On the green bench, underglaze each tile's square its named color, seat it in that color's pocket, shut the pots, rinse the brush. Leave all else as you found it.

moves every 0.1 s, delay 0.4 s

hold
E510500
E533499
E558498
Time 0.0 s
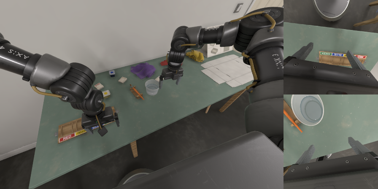C549 R543622373500600500595500531110e590532340 L457622301500600500405500469110e412511294 E482549

E570497
E559498
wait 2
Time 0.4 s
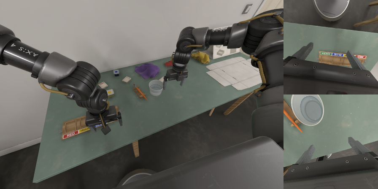C549 R559623367500600500598500521110e602532330 L466622305500600500402500479110e420511303 E488548

hold
hold
hold
hold
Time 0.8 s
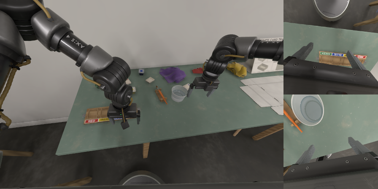C548 R585623352500600500600500501110e620532307 L482622310500600500400500499110e436511317 E500548

hold
L485500504498491499473
L470501509496481498500
L455501513494472498500
L449501515493468497500e431513494
L446501516493465497500e424519489
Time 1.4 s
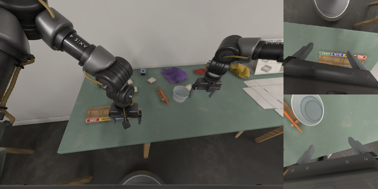C548 R586623352500600500600500500110e620532307 L480622311500600499400500496110e434511318 E500548

L447502516493465496500e423527484
L448501517494465496500e426527477
L448501518495465495500e432524471
L448501518495465495500e438526467
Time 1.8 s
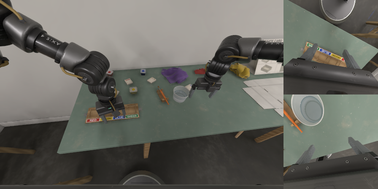C548 R586623352500600500600500500110e621532306 L461623317507599491411502454083e407516315 E500548

L448501518496466494500e443525463
L447501518497466493500
L447500520498465493500
L448501520498465493500
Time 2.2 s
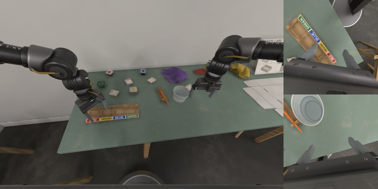C548 R586623352500600500600500500110e621532306 L440623324519598490444502417083e379527304 E500548

L448501520499466493500
L447501521501465493500
L448500522502465493500
L446500522503465493500e480513464
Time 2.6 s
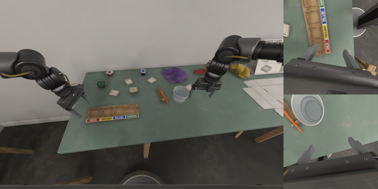C548 R586623352500600500600500500110e621532307 L419624332532595498490501401083e360535288 E500548

L446500522504466494500e484511468
L446500523504466494500
L444500523505465494500
L444501522506465495500
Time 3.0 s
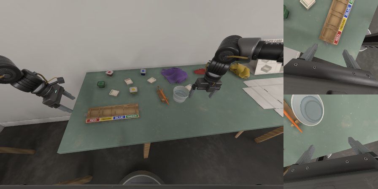C548 R586623352500600500600500500110e621532306 L397624340538591517539501408083e350542272 E500548

L442501522507465496500
L442500522507465497500
L443500521507465497500
L450499519507469498500
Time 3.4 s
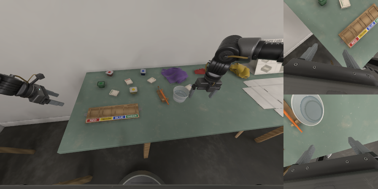C548 R586623352500600500600500500110e621532306 L374624349532586541578501437083e345547261 E500548

L459499516506475498500
L476499510504485499500
hold
hold
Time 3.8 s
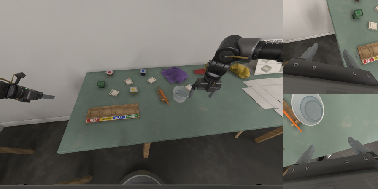C548 R586623352500600500600500500110e621532307 L351624358512580559598500480083e343551257 E500548

hold
L501500500
hold
B500500499
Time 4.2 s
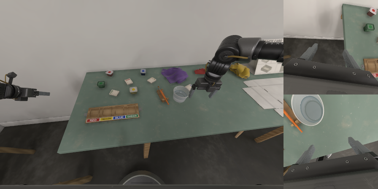C548 R586623352500600500600500500110e621532307 L345624360505578563600500493083e343551257 E500548

B502500492
B504500480
B507500464
R503501500 L503499503 B510500451
L503499503 B512499440
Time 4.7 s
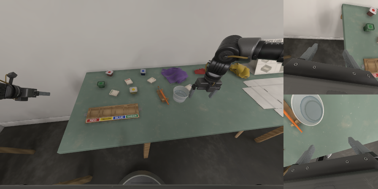C548 R586623352500600500600500500110e621532307 L345624360505578563600500493083e344551257 E500548

B513499433
L501500500 B515499428
R501500499 B515499428
B514499429
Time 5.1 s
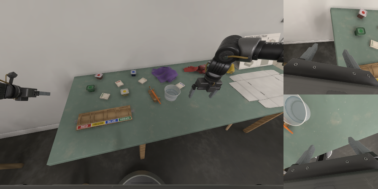C548 R587623352500600500600500500110e621532306 L345624360505578563600500492083e344551257 E500548

B513499434
B512499443
R499499499 B510499453
B507500466
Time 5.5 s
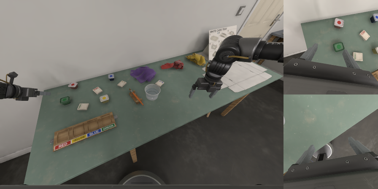C548 R587623351500600500600500500110e622532306 L345624360505578563600500492083e344551257 E500548

L498500498 B504500481
R498498499
R497499500 L498499497
R498499500
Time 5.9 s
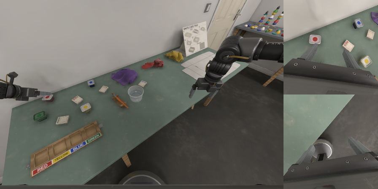C548 R586623351500600500600500500110e621532306 L345624360505578562600500492083e343551257 E500548

hold
L501500501
hold
hold
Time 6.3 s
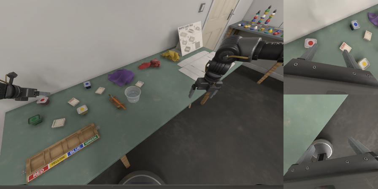C548 R586623352500600500600500500110e621532307 L345624360505578563600500493083e343551257 E500548

hold
L486506504500497500500
L471513509501494500500
L456520513501490500500
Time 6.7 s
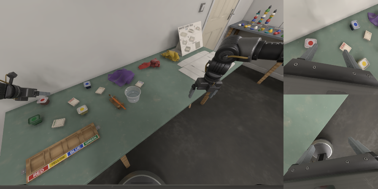C548 R586623352500600500600500500110e621532306 L345624360505578563600500492083e343551257 E500548

L448523515501488500500
L450521514501489500500
L461517510501492501500
L478509506501495501500
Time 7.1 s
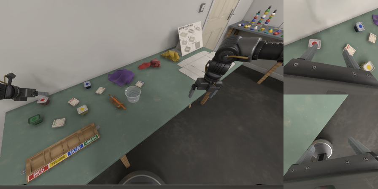C548 R586623352500600500600500500110e621532307 L335628363500577563600500500083e344553261 E500548

hold
hold
hold
hold
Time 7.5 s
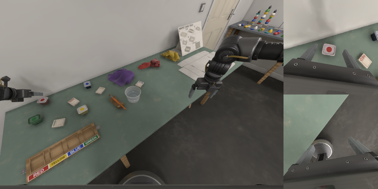C548 R586623352500600500600500500110e621532306 L319636368493577564599500512083e348557270 E500548

hold
L503511505
L506522509
L506528510
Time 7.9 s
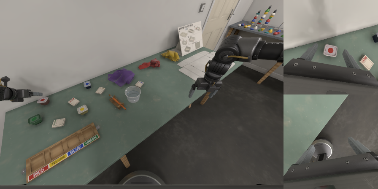C548 R586623352500600500600500500110e621532307 L319636368492576564599500512083e348557270 E500548

L502526509500499500500
L499523507
L499518506
L500510504
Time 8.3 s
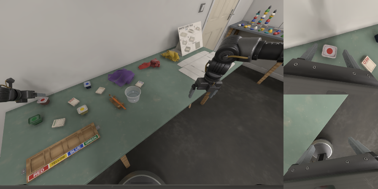C548 R586623352500600500600500500110e621532307 L320643371492577564599500512083e350561275 E500548

L500503502500500500500
hold
hold
hold
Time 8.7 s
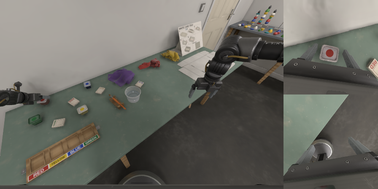C548 R586623352500600500600500500110e621532306 L320650373492577564599500513083e354567280 E500548

L500499499500500500460
L500499499500500500460
L500500500500500500460
L500500500500500500460
L500500500500500500460
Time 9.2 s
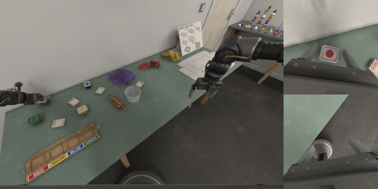C548 R586623352500600500600500500110e621532306 L320650373492577564599500513083e354567280 E500548

L500500500500500500490
L500500500500500500490
L500500500500500500490
hold
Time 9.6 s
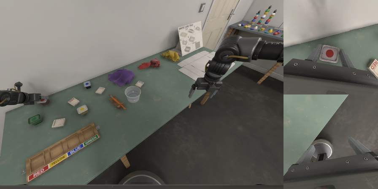C548 R586623352500600500600500500110e621532307 L320650373492577564599500513059e354567280 E500548

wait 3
R491504501501487502470 L500487500
R481508503502474505500 L501474500
R474510504502467507500 L506465499500502500500
R474510503503466507500 L514467496500504500500
R474510503504465507500e493503506 L532474492500509500500e487477480
R473510502504464507500 L550483488500514500500
R473510501505464507500 L562489485500517499500
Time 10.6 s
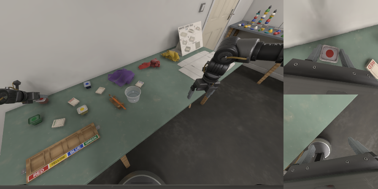C548 R581625353496600501597504523093e620534308 L320644373492577564599500513059e352561277 E500548

R473510501506465507500 L565491483500518499500
R474509501507465507500 L566491483500519499500
R474508500507466508500 L566492484500519500500
R473508499508466508500e493503505 L567494484500519500500
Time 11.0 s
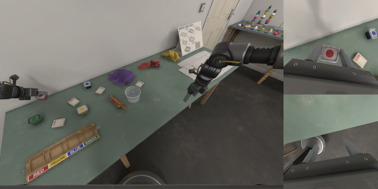C548 R570629354485599501574510567080e617535310 L335634370500577564600501499059e347554268 E500548

R473508499509466508500 L567495483500519499500
R473507498510466508500 L567495483499519499500
R473507498511466508500 L566497482499518499500e503496507
R473507497512466508500 L566498482500519500500e505495511
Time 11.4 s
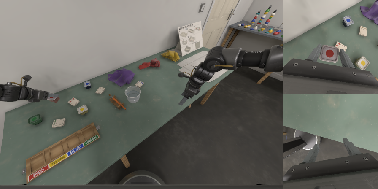C548 R559633354475597500532508594080e614538312 L361631363517576562596501473059e345553262 E500548

R473507497513467508500 L567499482500519500500e506495516
R474507496513468509500 L566501482500519500500
R473505496514468509500 L566501482500518499500
R473506495515468509500 L566503481500518499500
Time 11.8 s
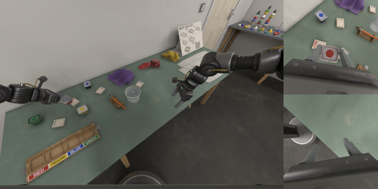C548 R548636353465593499484495599080e611541315 L388630356532577555586500450059e346552264 E500548

R473505494516468509500e495513504 L565504481500518499500
R474504494516469510500e497514503 L564505482500519500500
R474504494517470510500 L564506482500519500500
R475504493518471510500 L564507481499518500500e528502541
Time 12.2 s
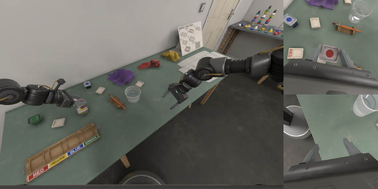C548 R537638351454589498444473579080e609543316 L415629349546577546571500429059e349551273 E500548

R474502492519471510500 L564508481500518500500e531503542
R474502492520471511500 L564508481500518500500
R475502492520472511500 L561510481500517499500
R475501492521473511500e496516502 L554514484500516499500e538511535
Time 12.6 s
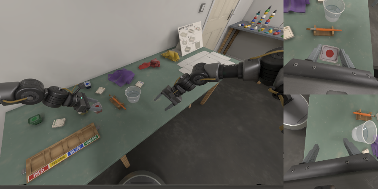C548 R526640349444583495423450540080e607549318 L442632341556577532550500413059e358552288 E500548

R475501491522473511500 L545519487500513500500
R476501490523474511500 L527524492500508500500
R476500491523475512500 L510528496
R476499490524476512500 L500524498
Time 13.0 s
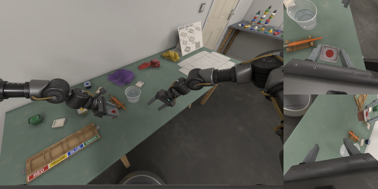C548 R516641346434575493425434492080e604553319 L467636334562576517527500404059e373556304 E500548

R475499489525476513500 L498517499
R477499489526477513500e495515501 L499509500
R478498490526478513500e496517500
R479497489526480513500
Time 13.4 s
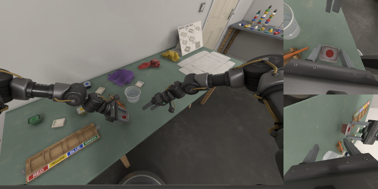C548 R506641342426567490448434446080e601558320 L477646331563577511517500402059e380563309 E500548

R478496489527480514500
R479497488528481514500
R480498489528483514500
R485509490523486511500
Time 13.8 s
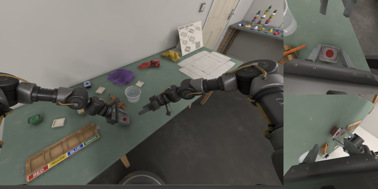C548 R496640338419557488481453414080e598563321 L477649331563576511517500402059e380564309 E500548

R488520493516490508500e491529497
R487526495508495504500
R483526496
R480524497
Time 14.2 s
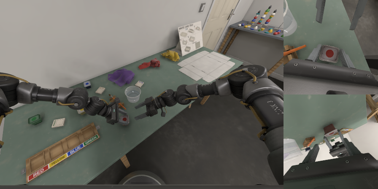C548 R488640333412545486511489401080e595569322 L477649331563576511517500402059e380565309 E500548

R480523497
R482517497
R485510497
R491504498
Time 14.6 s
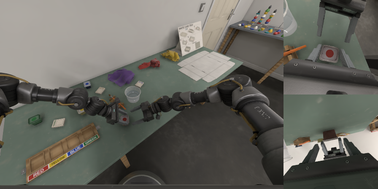C548 R482650331411542484518500402080e588580321 L477650331563577511518500402059e380565309 E500548

R497502500500501500460
R500500500500500500460
R501500500500500500460
R500500500500500500460
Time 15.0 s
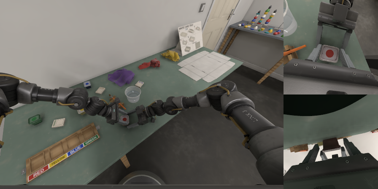C548 R475656330411542484518500402080e582585320 L477650331563576511517500402059e380565309 E500548

R500500499500500500460
R499499499500500500490
R500499499500500500490
R500499499500500500490
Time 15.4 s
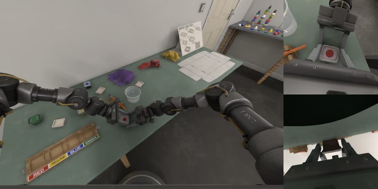C548 R475657330411543484517500401054e582585320 L477650331564576511517500402059e380565309 E500548

R500499500500500501490
hold
hold
hold
hold
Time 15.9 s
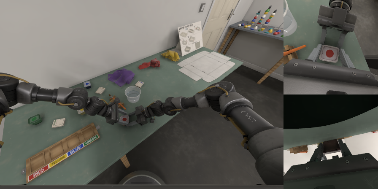C548 R475657330411543485517500401049e582585320 L477649331564576511517500402059e380565309 E500548

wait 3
R499498499
hold
hold
L501476501
L501456501e494468499
L503458501e495470499
R502505499500500498490 L501479500
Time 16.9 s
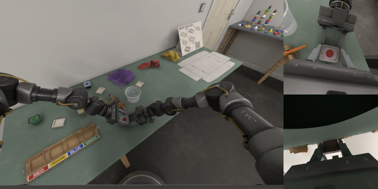C548 R475657330411542485517500401049e583585320 L476649331563576511517500402059e380564309 E500548

R501501500500500499490
R500500501500500499490
L499500500
hold
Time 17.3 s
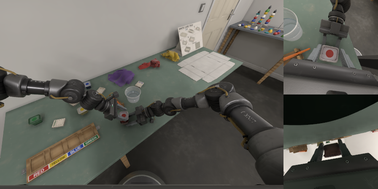C548 R475657330411542484517500402046e582586321 L477637331563577511517500402059e378555309 E500548

hold
hold
hold
R500500500500500501533
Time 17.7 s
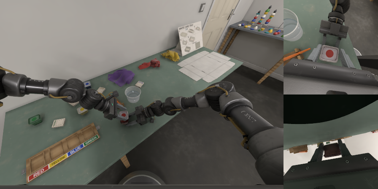C548 R475657330411543484517500402046e582585320 L477637331564576511517500402059e378555308 E500548

hold
hold
hold
hold
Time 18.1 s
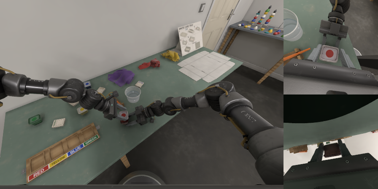C548 R475657330411542484517500402048e582585320 L477637331563576511517500402059e378555308 E500548

hold
R502499500 L499499499
R510494501 L490495493
R519487503 L478493487
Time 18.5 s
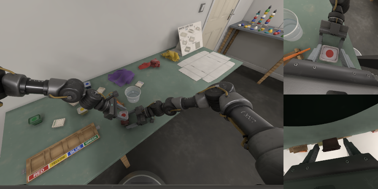C548 R475657330411542484517500402079e582586320 L477637331563576511517500402059e378555309 E500548

R523479504 L466504481
R522473503 L461520477
R518472503 L465535479
R514474503 L473541484e486523482
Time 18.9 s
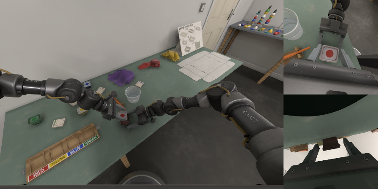C548 R479654331411542484517500401079e586583320 L472635328563576511518500402059e374554305 E500548

R508484502 L485539491
L494532496
R501499499 L499523498
L500515500
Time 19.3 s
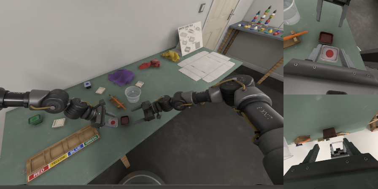C548 R487644332411542485517500401079e595575320 L459647321564576511517500402059e364562295 E500548

L500508500
L500502500500500500520
hold
hold
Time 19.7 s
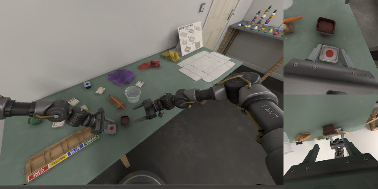C548 R487642332411542484517500401079e596573320 L457657320563576511517500402059e365568294 E500548

hold
hold
hold
R500500500
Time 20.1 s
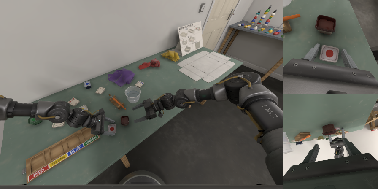C548 R487642332411542484517500402079e596573320 L457658320563576511517500402079e365568294 E500548

hold
hold
hold
hold
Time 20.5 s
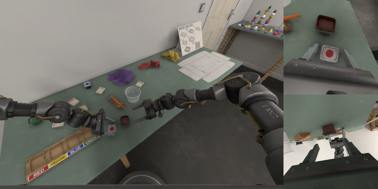C548 R487642332411542484517500402079e596573320 L457658320563576511517500402079e365568294 E500548

hold
hold
hold
hold
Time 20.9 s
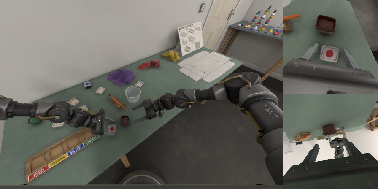C548 R487642332411542484517500402079e596573320 L457658320563576511517500402079e365568294 E500548

hold
L498487500
L494474500500499500495
L480470502500498501500
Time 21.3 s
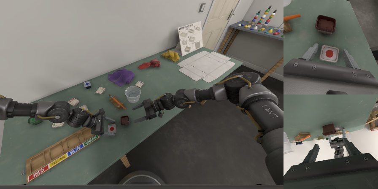C548 R487642332411542484517500402079e596573320 L457658320563576511517500402079e365568294 E500548

L464476503499497502500
L448484505499495503500e474479466
L439490507499494504500e473485459
L435493508499493504500e475493456
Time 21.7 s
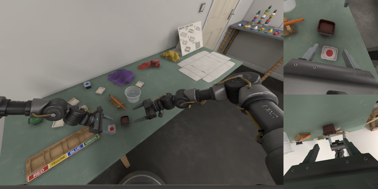C548 R487642332411542484517500402079e596573320 L454650320563577512519500402079e361563291 E500548

R500500500 L434493508499493504500e478495458
L434494507499493504500e483492463
L435493508498493504500e487494469
L435493508498493504500e491494472
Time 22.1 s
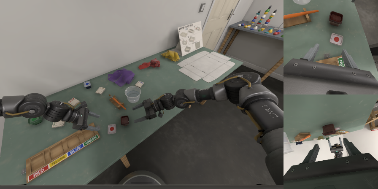C548 R487642332411542484517500402079e596573320 L431645323558580516526500404074e350557275 E500548

L435494508498493504500
L434493508499493504500
L435493508498493505500
L435493507498493505500
